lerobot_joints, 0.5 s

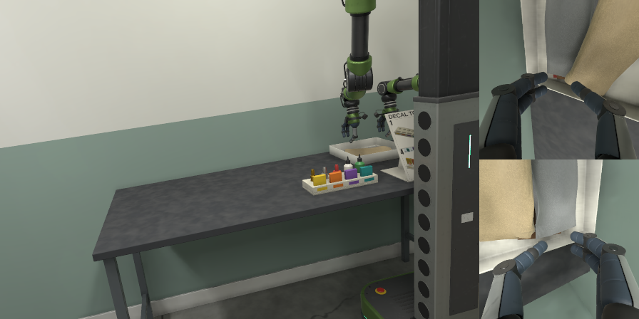R joints -8 9 75 2 -98 8, 540 -158 908, 43 1 -90, 90 1 43, 35, tips 0 -27 146, 12 26 147, -12 25 147. L joints -22 14 67 5 -94 22, 547 47 909, 44 0 -90, -90 -1 -44, 36, tips 0 27 145, 12 -26 146, -12 -26 146. Torso joints 842. Base. Camera -1159 954 1331, 95 -17 -25, -21 -97 -12
{"right_j1.pos": -8.4, "right_j2.pos": 8.7, "right_j3.pos": 74.6, "right_j4.pos": 2.1, "right_j5.pos": -97.8, "right_j6.pos": 7.9, "right_grip.pos": 28, "right_thumb_x.pos": 0.0, "right_thumb_y.pos": -27.1, "right_thumb_z.pos": 145.6, "right_index_x.pos": 11.5, "right_index_y.pos": 25.5, "right_index_z.pos": 146.8, "right_middle_x.pos": -11.5, "right_middle_y.pos": 25.5, "right_middle_z.pos": 147.1, "left_j1.pos": -22.0, "left_j2.pos": 14.3, "left_j3.pos": 67.2, "left_j4.pos": 5.4, "left_j5.pos": -94.0, "left_j6.pos": 22.3, "left_grip.pos": 28, "left_thumb_x.pos": 0.0, "left_thumb_y.pos": 27.2, "left_thumb_z.pos": 145.2, "left_index_x.pos": 11.5, "left_index_y.pos": -25.9, "left_index_z.pos": 146.3, "left_middle_x.pos": -11.5, "left_middle_y.pos": -25.7, "left_middle_z.pos": 146.4, "t1.pos": 841.7, "forward.pos": 0.0, "left.pos": 0.0, "turn_left.pos": 0.0}

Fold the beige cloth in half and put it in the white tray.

{"right_j1.pos": -8.3, "right_j2.pos": -0.3, "right_j3.pos": 92.4, "right_j4.pos": 1.4, "right_j5.pos": -101.2, "right_j6.pos": 8.0, "right_grip.pos": 41, "right_thumb_x.pos": 0.0, "right_thumb_y.pos": -37.0, "right_thumb_z.pos": 145.6, "right_index_x.pos": 11.5, "right_index_y.pos": 35.7, "right_index_z.pos": 146.9, "right_middle_x.pos": -11.5, "right_middle_y.pos": 36.0, "right_middle_z.pos": 147.2, "left_j1.pos": -25.7, "left_j2.pos": 5.5, "left_j3.pos": 85.6, "left_j4.pos": 4.0, "left_j5.pos": -98.9, "left_j6.pos": 26.6, "left_grip.pos": 43, "left_thumb_x.pos": 0.0, "left_thumb_y.pos": 37.6, "left_thumb_z.pos": 145.2, "left_index_x.pos": 11.5, "left_index_y.pos": -36.5, "left_index_z.pos": 146.4, "left_middle_x.pos": -11.5, "left_middle_y.pos": -36.3, "left_middle_z.pos": 146.5, "t1.pos": 841.7, "forward.pos": 0.0, "left.pos": 0.0, "turn_left.pos": 0.0}
